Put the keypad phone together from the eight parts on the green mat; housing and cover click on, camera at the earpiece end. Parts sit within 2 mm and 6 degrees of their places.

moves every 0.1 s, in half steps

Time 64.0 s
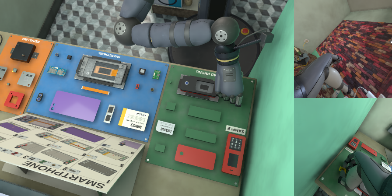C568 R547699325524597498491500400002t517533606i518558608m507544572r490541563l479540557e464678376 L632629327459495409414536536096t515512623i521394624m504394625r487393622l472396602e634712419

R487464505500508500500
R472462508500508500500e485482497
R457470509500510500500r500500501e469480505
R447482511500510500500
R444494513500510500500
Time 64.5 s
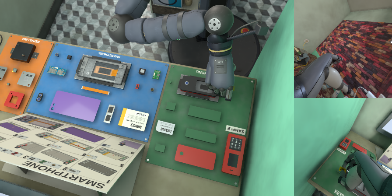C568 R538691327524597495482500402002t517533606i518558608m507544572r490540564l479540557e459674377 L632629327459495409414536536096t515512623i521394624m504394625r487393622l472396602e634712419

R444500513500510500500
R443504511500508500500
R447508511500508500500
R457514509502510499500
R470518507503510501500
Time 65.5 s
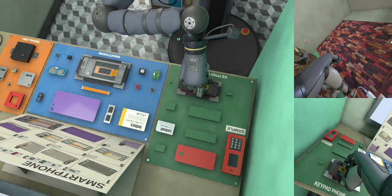C568 R522696331524597493469500405002t517533606i518558608m507544572r490540564l479540557e447675388 L632629327459495409414536536096t515512623i521394624m504394625r487393622l472396602e634712419

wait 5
R501498502500498500500
hold
hold
R500500500
hold
hold
hold
Rt500499500i500501500
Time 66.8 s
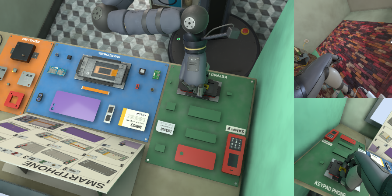C568 R522696331524597493470500405002t517533606i518558608m507544572r490540564l479540557e446675388 L632629327459495409414536536096t515512623i521394624m504394625r487393622l472396602e634712419

Rt500497500i500502500
Rt500496500i500504500
Rt500498500i499505500m500500501r500500501l500500501
Rm500500502
Rr500500501l500500501
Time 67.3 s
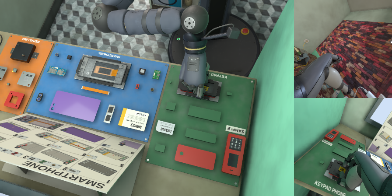C568 R522696331524597493470500405008t517530606i518564608m507544573r490540565l478540558e447675388 L632629327459495409414536536096t515512623i521394624m504394625r487393622l472396602e634712419

Rr500500501l500500501
hold
hold
hold
R500494500t499492500i499508499
R500488500t498485502i498516502
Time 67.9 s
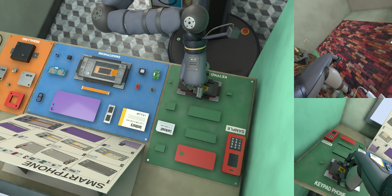C568 R522695331524597493470500405014t517527606i517568608m507544574r490540566l478540559e447674388 L632629327459495409414536536096t515512623i521394624m504394625r487393622l472396602e634712419

R502486499499500503500t497483510i497523514
R502486499500498504500t498481516i498519517
R501486502502498504500t501486515
R502486504502500504500t503491508i501504504
R503486505500500504500t501497502i501501501
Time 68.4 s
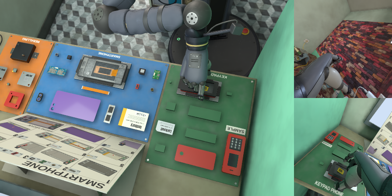C568 R522691332520598494471500404048t517504624i515591625m507544574r490540566l478540559e448673385 L632629327459495409414536536096t515512623i521394624m504394625r487393622l472396602e634712419

R503488505501500506500t500498501
R502490508503500505500
R503492510502500504500t499499500
R505496513500498504500t499500500
R505498513501498506500
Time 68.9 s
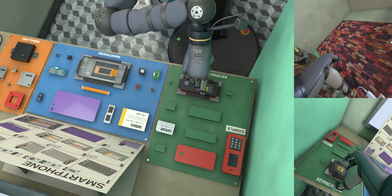C568 R523689334516599495472500404050t516503624i515591625m507544574r490540566l478540559e450672383 L632629327459495409414536536096t515512623i521394624m504394625r487393622l472396602e634712419

R505498513503500505500
R505500513502500504500
R504502512502500504500e503494494
R504502512503500505500
R504504512501500506500
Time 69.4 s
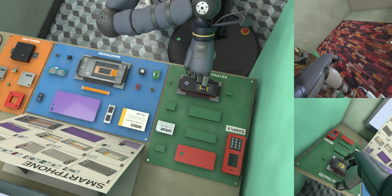C568 R524689338511599497472500404050t515502625i515591625m507544574r490540566l478540559e452671381 L632629327459495409414536536096t515512623i521394624m504394625r487393622l472396602e634712419

R506508511
R504510507502500504500
R501512506
R500510504501498502500
R501508502
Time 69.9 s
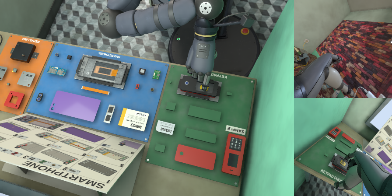C568 R524692340509600498472500404050t515502625i515591625m507544574r490540566l478540559e453672381 L632629327459495409414536536096t515512623i521394624m504394625r487393622l472396602e634712419

R500506500
hold
hold
R501500502
R501500506
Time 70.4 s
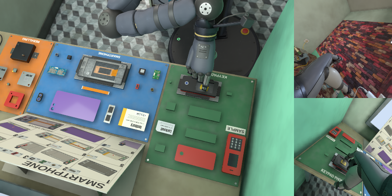C568 R524693340509600498472500404050t515502625i515592625m507544574r490540566l478540559e453673381 L632629327459495409414536536096t515512623i521394624m504394625r487393622l472396602e634712419

R502500508
R502500508i499500501
R502500508
R503500505e500494496
R502500504i500499500e497488495
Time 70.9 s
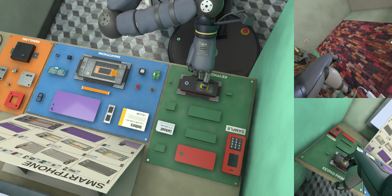C568 R525693342508600497472500404051t515502625i514593626m507544574r490540566l478540559e453673381 L632629327459495409414536536096t515512623i521394624m504394625r487393622l472396602e634712419

Re499492498
Ri501498500
R501496502e498490496
R501490502e498482492
R500484500e497478490
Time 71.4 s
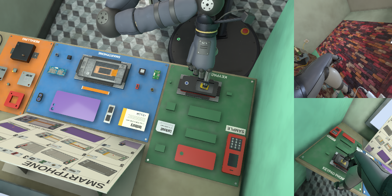C568 R525692342509600498473500404050t515502625i515591626m507544574r490540566l478540559e452670380 L632629327459495409414536536096t515512623i521394624m504394625r487393622l472396602e634712419

R500482500i500501500e497478490
R500484500e497478490
R500490500e496480493
R500494500
hold
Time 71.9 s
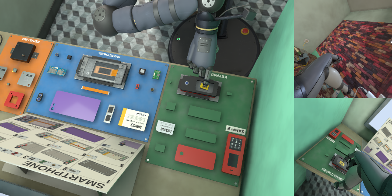C568 R525688342509600498473500404050t515502625i515591626m507544574r490540566l478540559e451665377 L632629327459495409414536536096t515512623i521394624m504394625r487393622l472396602e634712419

hold
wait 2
R497498495
R495496487e492482497
R491496473e487470497
R486498464e488476502
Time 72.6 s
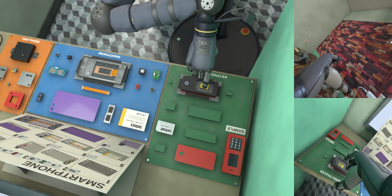C568 R524688339508600498472500404050t515502625i515591626m507544574r490540566l478540559e450661377 L632629327459495409414536536096t515512623i521394624m504394625r487393622l472396602e634712419

R485498463
R484500461
R486502460
R487506462
R489510465
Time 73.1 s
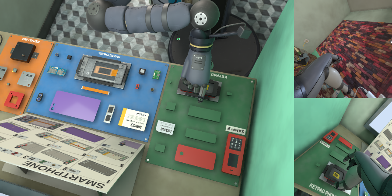C568 R520688328509600498473500404050t515502625i515591626m507544574r490540566l478540559e448660378 L632629327459495409414536536096t515512623i521394624m504394625r487393622l472396602e634712419

R490516472
R494516483
R496514493
R498512496
R499508498
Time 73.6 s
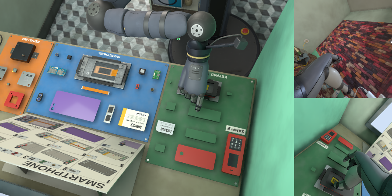C568 R518692324509600498473500404050t515502625i515591626m507544574r490540566l478540559e447661379 L632629327459495409414536536096t515512623i521394624m504394625r487393622l472396602e634712419

R500506500
hold
hold
R499502498
R500502496
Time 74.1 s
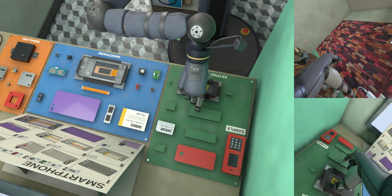C568 R518693323509600498472500404051t515502624i515591626m507544574r490540566l478540559e447661379 L632629327459495409414536536096t515512623i521394624m504394625r487393622l472396602e634712419

R499502494
R498502492
R498502492t500502500
R499502494
Rt500503500
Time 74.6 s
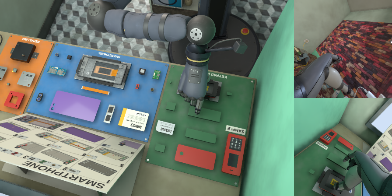C568 R518693322509600498473501404053t515500624i515591626m507544574r490540566l478540559e448661379 L632629327459495409414536536096t515512623i521394624m504394625r487393622l472396602e634712419

Rt500504500
R499500498
R499496498t500504500
R499492498t500504501
R500484500t500500501
R501480502t500499500
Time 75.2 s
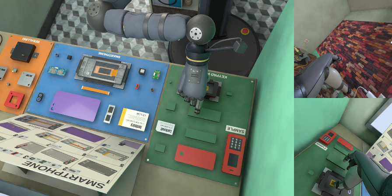C568 R518692321509600498472500404048t515504624i515591626m507544574r490540566l478540559e448661379 L632629327459495409414536536096t515512623i521394624m504394625r487393622l472396602e634712419

R501482502t500498500
R500488500
hold
hold
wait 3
R500494500t500503498i499495494
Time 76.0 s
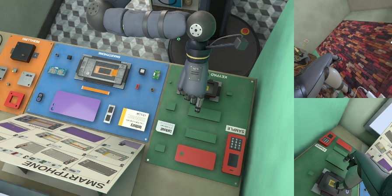C568 R518688321509600498472500404050t515502625i515591626m507544574r490540566l478540559e448660378 L632629327459495409414536536096t515512623i521394624m504394625r487393622l472396602e634712419

R499488498t501508492i500490486
R490482494499500498500t501512484i501488483
R478478484497502495500t500510484i501490487e482482509
R459482469498502492500t500510489i501491494
R442490458499500494500t499503498i500499500
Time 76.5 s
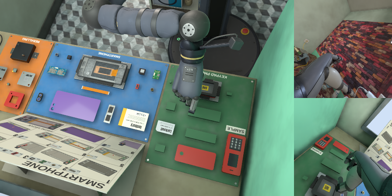C568 R515684319511599497472500404030t516515609i516576608m507544574r490540566l478540559e445657380 L632629327459495409414536536096t515512623i521394624m504394625r487393622l472396602e634712419

R434496451499500494500t501512496i502491496m500500498r500500498l501500499
R432502447496500493500t501503499i501498499m500500501r500500501l501500501
R432512447496500493500t501511496i502488496m500500499r500500499l501500499
R435522453496500493500t500497500i499502502m500500502r500500501l500500501
R453536466499500494500t500501500i500496500m499500500l500499500
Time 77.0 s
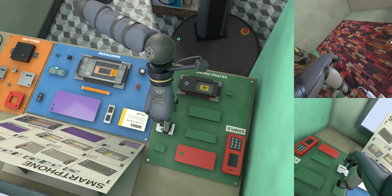C568 R495686304518598495472500404013t517527605i518566605m507544573r490540565l479539559e438656387 L632629327459495409414536536096t515512623i521394624m504394625r487393622l472396602e634712419

R472548481497500495500t500496501i499505502m500500501
R488544490497500495500
R495530498497500495500
R500518500498500496500
R501510502
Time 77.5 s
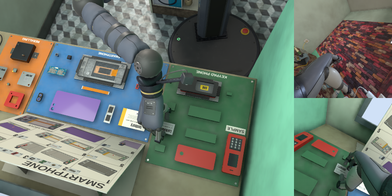C568 R491696301523597493472500404019t517523606i517571607m507544574r490540566l479539559e436659391 L632629327459495409414536536096t515512623i521394624m504394625r487393622l472396602e634712419

hold
R500502500
R500500500
hold
hold
hold
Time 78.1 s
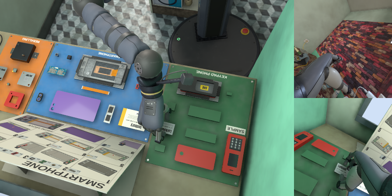C568 R491696301523597493472500404019t517523606i517571607m507544574r490540566l479539559e436660391 L632629327459495409414536536096t515512623i521394624m504394625r487393622l472396602e634712419

R500506500500502500500
R499512498
R499512498500502500500
R500508500500502500500
hold
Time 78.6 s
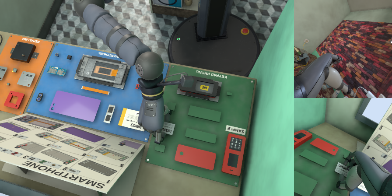C568 R491698301523597493471500404019t517523606i517571607m507544574r490540566l479539559e437660391 L632629327459495409414536536096t515512623i521394624m504394625r487393622l472396602e634712419

hold
hold
Rt501505500i501495500
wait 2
Rt500500499i500499499
Rt499503499i500496498m500500497r500500498l500501498
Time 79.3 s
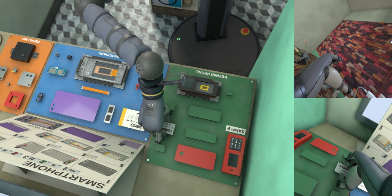C568 R491698301523597493471500404017t517524607i517569608m507544574r490540566l479539559e437661391 L632629327459495409414536536096t515512623i521394624m504394625r487393622l472396602e634712419

Rr500500497l501500497
Rt500504499m500500497
Rm500500497r500500497l501500497
Ri501496499m500500497r500500497
Rm500500497l500500498
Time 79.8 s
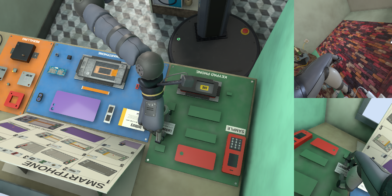C568 R491698301523597493471500404017t517524607i517569608m507544569r491540561l479539555e437661391 L632629327459495409414536536096t515512623i521394624m504394625r487393622l472396602e634712419

Rm500500497r500500497l500501498
R500498500
R500494500m500500497r499501498
R500484500e498488496
R500474500m500501498l500501499
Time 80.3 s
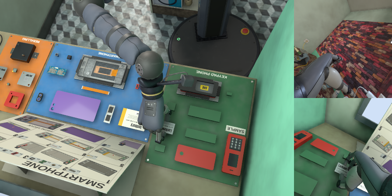C568 R491697301523597493471500404017t517524607i517569608m507544565r490541559l479540553e436659391 L632629327459495409414536536096t515512623i521394624m504394625r487393622l472396602e634712419

R509466509
R523460522r500501499
R537466537
R553480549
R562494558
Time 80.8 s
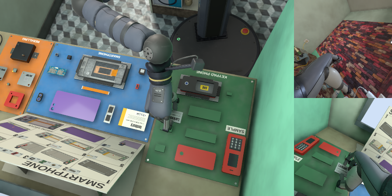C568 R497689307523597493471500404017t517524607i517569608m507545564r490542558l479541552e436658390 L632629327459495409414536536096t515512623i521394624m504394625r487393622l472396602e634712419

R562500560501498502500
R561500561
R561500561e516506483
R558502556
R552506548
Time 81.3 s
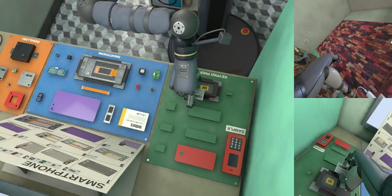C568 R514689323522597493471499404017t517524607i517569608m507545564r490542558l479541552e440660386 L632629327459495409414536536096t515512623i521394624m504394625r487393622l472396602e634712418

R540514538
R524520526502498499500
R515520515
R505516506
R503512501
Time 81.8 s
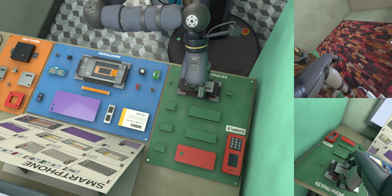C568 R522693331523597494472500404017t517524607i517569608m507545564r490542558l479541552e443664384 L632629327459495409414536536096t515512623i521394624m504394625r487393622l472396602e634712418

R500508500
hold
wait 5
R500500500
R501502502
hold
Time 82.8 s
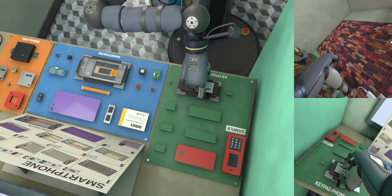C568 R522694331523597494472500404017t517524607i517569608m507545564r490542558l479541552e443665385 L632629327459495409414536536096t515512623i521394624m504394625r487393622l472396602e634712418

hold
R500500500
hold
Rt500503499i500497499
Rt500501500i500499500
Rt500499500i500501500
Rt500498500i500502500
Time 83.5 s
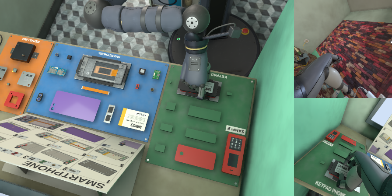C568 R522695331523597494472500404018t517524607i517569608m507545564r490542558l479541552e443665385 L632629327459495409414536536096t515512623i521394624m504394625r487393622l472396602e634712418

hold
Rm500499504r500500502l500499502
Rm500500506r500500504l500499504
R500498500m500500506r500499503l500499503
R500496500m500500506
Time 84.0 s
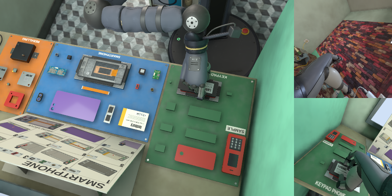C568 R522694331523597494472500404020t517522607i517571608m507544570r490541561l478540555e443665385 L632629327459495409414536536096t515512623i521394624m504394625r487393622l472396602e634712418

Rr500500502l500500502
Rr500500502
Rm500500501
Rr500500502l500500502
Rr500500502
Rr500500502
Rl501500501
Rr500499501
Rt500505500i500495500l501499501
hold
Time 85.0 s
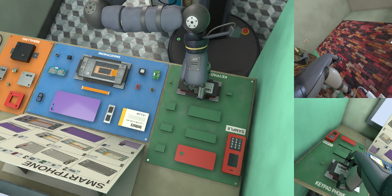C568 R522694331523597494472500404019t517523607i517570608m507544574r490540566l479540559e443664385 L632629327459495409414536536096t515512623i521394624m504394625r487393622l472396602e634712418

Ri500494500
Rt500503500
hold
Rt500502500
Rt500499499i500499499
Rt501502498i501495498r500500499l500500499
